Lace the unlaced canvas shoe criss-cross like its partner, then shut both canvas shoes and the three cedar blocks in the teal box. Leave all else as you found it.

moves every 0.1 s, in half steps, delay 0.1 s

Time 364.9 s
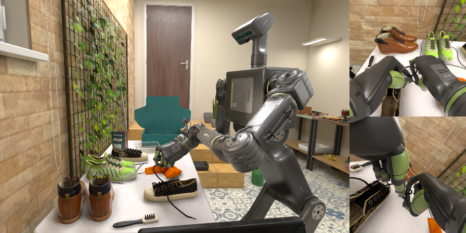C508 R479593490471592474411464471000t518536606i522549607m507545562r490543556l478542551e565573565 L489584486479581555590494543000t515457625i516447626m506456569r490460562l479460556e545543397

L498516487i503519492m500500497l500500498
L497516490502500501500t502482493m500500497r500499497l500499498e504500493
L496518492m500500497r500499497l500499498
L496520494m500499498l500499498
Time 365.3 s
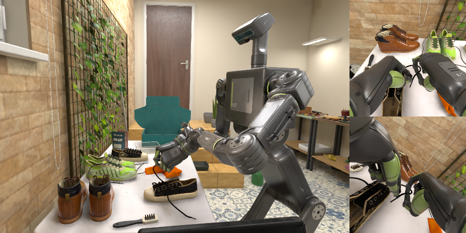C508 R479593490471592474411464471000t518536606i522549607m507545562r490543556l478542551e565573565 L488588483479581555590494543000t514456624i518448626m506456565r490459558l478459553e546543395

L495516496m500499498r500499498l500499498
L501500490
L510484482r499499499
L515482474498500495500
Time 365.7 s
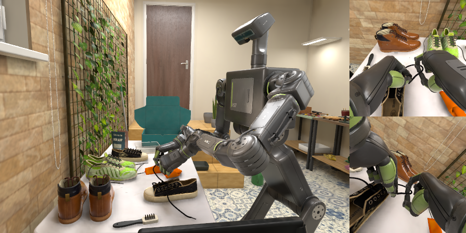C508 R479592490471592474411464471000t518536606i522549607m507545562r490543556l478542551e565573565 L488590482479581555590494543000t514456625i518448626m506455563r490458556l478458551e547544395

L519488470494500487500
L522496467491502482500t502489495i501512495m500499499r500499499l500500499e493468477
L523500463488504479500t501497498i499504498m500499498
L526502462487504477500t501498498i499503499m500500501r500500501l501501501
